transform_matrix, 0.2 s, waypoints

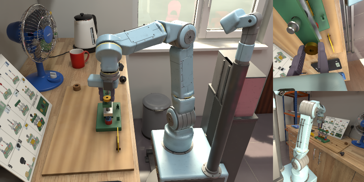R 385 148 154, 0 0 -100, -98 18 0, 29. Base. Camera 358 889 664, -8 -84 -54, -100 8 1
matrix: -0.178 -0.984 0.005 0.385 -0.984 0.178 0.001 0.148 -0.001 -0.005 -1.000 0.154; gripper: 0.029
base: 0.000 0.000 0.000

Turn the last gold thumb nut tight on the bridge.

matrix: -0.614 -0.789 0.005 0.389 -0.789 0.614 -0.001 0.154 -0.002 -0.005 -1.000 0.153; gripper: 0.019
